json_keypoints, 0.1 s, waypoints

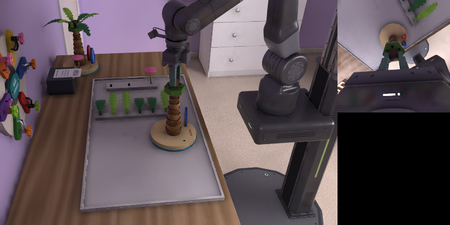R 466 64 247, 0 0 -100, -54 -84 0, 25. Base. Camera 625 1091 838, -11 -81 -57, -99 12 2
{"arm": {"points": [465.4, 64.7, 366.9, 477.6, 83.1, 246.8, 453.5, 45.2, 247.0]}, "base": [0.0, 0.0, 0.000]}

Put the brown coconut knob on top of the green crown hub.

{"arm": {"points": [464.4, 65.6, 365.4, 475.0, 68.1, 245.4, 455.0, 62.1, 245.4]}, "base": [-0.1, 0.1, 0.000]}
